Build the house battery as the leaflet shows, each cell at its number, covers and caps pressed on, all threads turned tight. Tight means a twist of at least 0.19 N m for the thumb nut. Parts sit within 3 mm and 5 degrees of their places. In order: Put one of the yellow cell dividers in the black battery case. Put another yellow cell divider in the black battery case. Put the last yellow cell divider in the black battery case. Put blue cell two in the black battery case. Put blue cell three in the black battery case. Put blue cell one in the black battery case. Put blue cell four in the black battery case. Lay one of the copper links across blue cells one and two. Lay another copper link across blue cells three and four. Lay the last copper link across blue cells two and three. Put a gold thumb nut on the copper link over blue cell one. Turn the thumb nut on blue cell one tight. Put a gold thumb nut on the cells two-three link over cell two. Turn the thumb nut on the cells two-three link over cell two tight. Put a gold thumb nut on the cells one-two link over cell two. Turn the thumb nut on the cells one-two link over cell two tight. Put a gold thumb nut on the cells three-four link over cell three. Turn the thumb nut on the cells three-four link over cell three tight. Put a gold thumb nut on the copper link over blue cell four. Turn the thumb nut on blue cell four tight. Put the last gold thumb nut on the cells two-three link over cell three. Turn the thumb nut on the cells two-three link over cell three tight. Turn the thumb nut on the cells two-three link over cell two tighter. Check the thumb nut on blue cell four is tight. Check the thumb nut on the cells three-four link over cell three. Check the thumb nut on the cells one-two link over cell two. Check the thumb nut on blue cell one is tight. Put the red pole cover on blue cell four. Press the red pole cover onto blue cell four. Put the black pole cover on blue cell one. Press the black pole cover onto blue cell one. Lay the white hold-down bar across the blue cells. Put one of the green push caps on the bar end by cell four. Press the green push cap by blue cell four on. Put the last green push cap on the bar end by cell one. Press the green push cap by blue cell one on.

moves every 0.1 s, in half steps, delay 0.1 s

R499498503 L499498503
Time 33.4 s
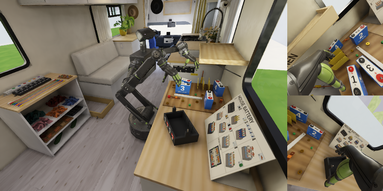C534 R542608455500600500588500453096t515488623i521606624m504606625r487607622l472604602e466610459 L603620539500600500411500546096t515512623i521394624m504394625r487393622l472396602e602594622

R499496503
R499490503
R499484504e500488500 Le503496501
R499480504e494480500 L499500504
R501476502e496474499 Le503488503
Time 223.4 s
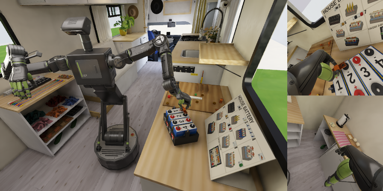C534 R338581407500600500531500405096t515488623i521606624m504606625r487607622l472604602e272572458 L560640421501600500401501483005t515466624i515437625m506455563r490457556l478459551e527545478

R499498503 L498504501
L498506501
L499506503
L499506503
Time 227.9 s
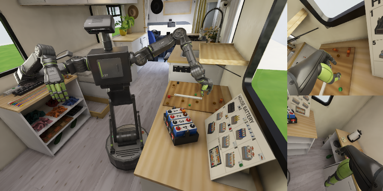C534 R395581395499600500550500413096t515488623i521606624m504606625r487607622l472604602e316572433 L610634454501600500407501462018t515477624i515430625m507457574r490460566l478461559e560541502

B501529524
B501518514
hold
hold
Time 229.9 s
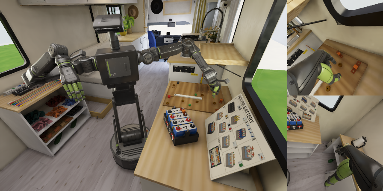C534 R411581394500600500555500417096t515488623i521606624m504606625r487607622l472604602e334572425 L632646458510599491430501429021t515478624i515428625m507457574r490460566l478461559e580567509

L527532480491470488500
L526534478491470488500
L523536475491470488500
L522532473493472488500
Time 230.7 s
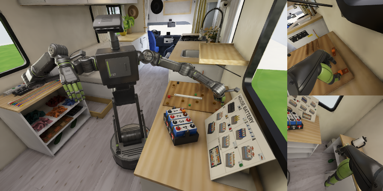C534 R411581394500600500555500417096t515488623i521606624m504606625r487607622l472604602e334572425 L642659449528596490460501408021t515478624i515428625m507457574r490460566l478461559e575602493

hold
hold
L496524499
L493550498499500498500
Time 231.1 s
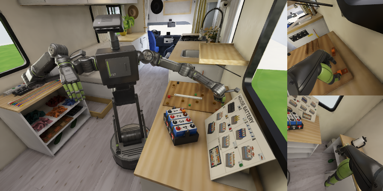C534 R411581394500600500555500417096t515488623i521606624m504606625r487607622l472604602e334572425 L642661450528595490460502408021t515478624i515428625m507457574r490460566l478461559e575603493

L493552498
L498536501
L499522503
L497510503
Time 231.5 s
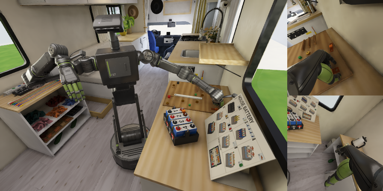C534 R411581394500600500555500417096t515488623i521606624m504606625r487607622l472604602e334572425 L642670449529595489460502408021t515478624i515428625m507457574r490460566l478461559e573606490

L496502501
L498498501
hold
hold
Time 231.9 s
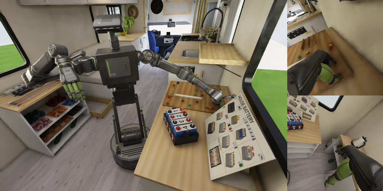C534 R411581394500600500555500417096t515488623i521606624m504606625r487607622l472604602e334572425 L641671449528595489460502408021t515478624i515428625m507457574r490460566l478461559e572607490

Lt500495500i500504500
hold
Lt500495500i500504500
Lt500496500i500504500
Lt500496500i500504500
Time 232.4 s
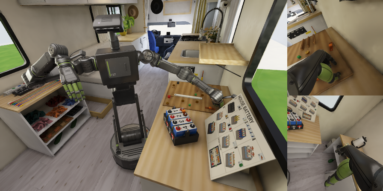C534 R411581394500600500555500417096t515488623i521606624m504606625r487607622l472604602e334572425 L642671449528595489460502408015t515474624i515432625m507457574r490460566l478461559e572607490

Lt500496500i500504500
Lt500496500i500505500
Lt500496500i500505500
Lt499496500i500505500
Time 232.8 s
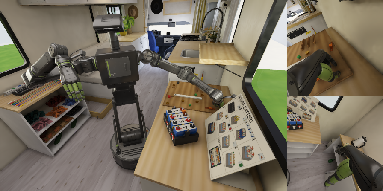C534 R411581394500600500555500417096t515488623i521606624m504606625r487607622l472604602e334572425 L642671449528595489460502408008t515469624i515437625m507457574r490460566l478461559e572607490

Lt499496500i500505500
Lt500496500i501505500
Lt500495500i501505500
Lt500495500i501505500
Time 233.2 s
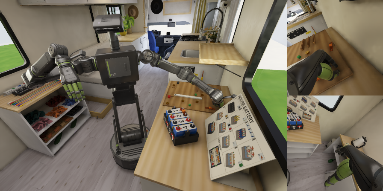C534 R411581394500600500555500417096t515488623i521606624m504606625r487607622l472604602e334572425 L642671449528595489460502408000t515464624i516444626m507457574r490460566l478461559e572607490

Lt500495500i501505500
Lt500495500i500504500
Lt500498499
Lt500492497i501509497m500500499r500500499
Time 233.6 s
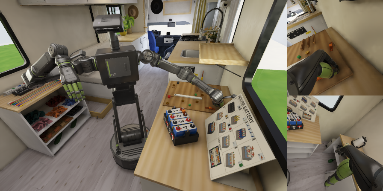C534 R411581394500600500555500417096t515488623i521606624m504606625r487607622l472604602e334572425 L642671449528595489460502408000t515460625i516448626m507457574r490460566l478461559e572607490

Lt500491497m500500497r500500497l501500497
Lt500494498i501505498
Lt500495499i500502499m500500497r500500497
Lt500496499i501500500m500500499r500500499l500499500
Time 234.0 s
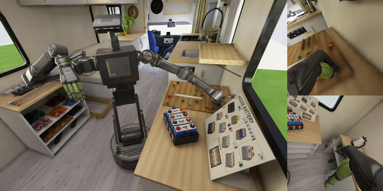C534 R411581394500600500555500417096t515488623i521606624m504606625r487607622l472604602e334572425 L642671449529595489460502408000t515461625i517450625m507456570r490460562l479461556e572607490

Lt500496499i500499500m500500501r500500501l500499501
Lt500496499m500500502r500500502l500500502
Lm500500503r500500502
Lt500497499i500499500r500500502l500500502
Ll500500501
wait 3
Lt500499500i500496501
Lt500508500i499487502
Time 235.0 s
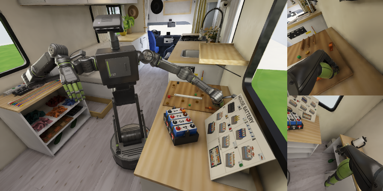C534 R411581394500600500555500417096t515488623i521606624m504606625r487607622l472604602e334572425 L642671449529595489460502408000t515461625i517449625m507456573r490460565l479461559e572607490

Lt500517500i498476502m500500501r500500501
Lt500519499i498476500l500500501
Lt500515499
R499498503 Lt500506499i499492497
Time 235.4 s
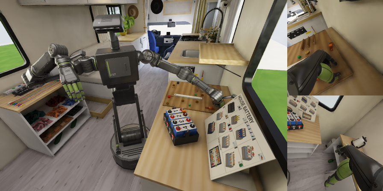C534 R411581394500600500555500417096t515488623i521606624m504606625r487607622l472604602e334572425 L641671449528595489460502408022t515479624i515427626m507456574r490460566l478461560e572607490

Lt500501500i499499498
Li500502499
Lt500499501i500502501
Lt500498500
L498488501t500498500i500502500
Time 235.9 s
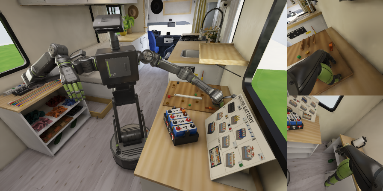C534 R412581394500600500555500417096t515488623i521606624m504606625r487607622l472604602e334572425 L642671449528595489460502408024t515480624i515426625m507457574r490460566l478461560e572607490

L498474501t500498500
L499452503t500499500i500501500
L497432503
L497440503
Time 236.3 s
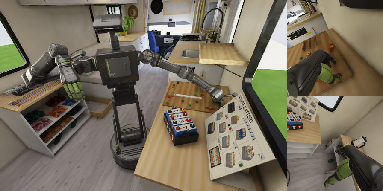C534 R412581394500600500555500417096t515488623i521606624m504606625r487607622l472604602e334572425 L642664449529595489460502408021t515478624i515427625m507457574r490460566l478461560e575603493

L498472501
L498492501
hold
hold
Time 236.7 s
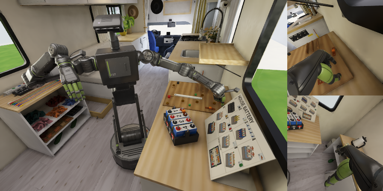C534 R412581394500600500555500417096t515488623i521606624m504606625r487607622l472604602e334572425 L642659449528595489460502408021t515478624i515427625m507457574r490460566l478461560e575602494

L499498504501504502500
L503498509501512504500
L508500516502522506500
L509502520503530509500
